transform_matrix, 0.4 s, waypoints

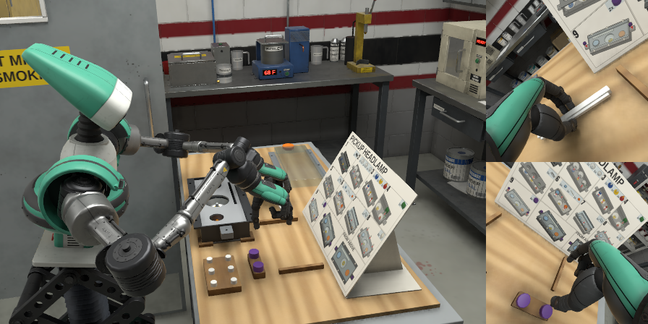R 519 -240 145, 1 1 -100, 100 0 1, 46, tips 15 5 125, 15 89 126, 6 44 75, -10 40 66, -21 39 60. L 610 93 29, 10 0 -100, -100 -1 -10, 15, tips 15 -32 124, 24 -62 125, 6 -61 126, -10 -43 56, -22 -42 51. Base. Camera 293 -1270 773, 14 91 -40, 99 -16 -3
right matrix: -0.003 1.000 0.012 0.519 1.000 0.003 0.006 -0.240 0.006 0.012 -1.000 0.145; gripper: 0.046; thumb: 0.015 0.005 0.125; index: 0.015 0.089 0.126; middle: 0.006 0.044 0.075; ring: -0.010 0.040 0.066; little: -0.021 0.039 0.060
left matrix: 0.011 -0.995 0.096 0.610 -1.000 -0.011 0.003 0.093 -0.002 -0.096 -0.995 0.029; gripper: 0.015; thumb: 0.015 -0.032 0.124; index: 0.024 -0.062 0.125; middle: 0.006 -0.061 0.126; ring: -0.010 -0.043 0.056; little: -0.022 -0.042 0.051
base: 0.000 0.000 0.000

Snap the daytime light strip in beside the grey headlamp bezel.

right matrix: -0.003 1.000 0.012 0.519 1.000 0.003 0.007 -0.240 0.007 0.012 -1.000 0.145; ring: -0.010 0.040 0.067; little: -0.021 0.039 0.059
left matrix: 0.011 -0.995 0.096 0.609 -1.000 -0.011 0.003 0.093 -0.002 -0.096 -0.995 0.040; gripper: 0.026; thumb: 0.015 -0.026 0.124; index: 0.024 -0.067 0.125; middle: 0.006 -0.068 0.126; ring: -0.010 -0.042 0.060; little: -0.022 -0.041 0.054
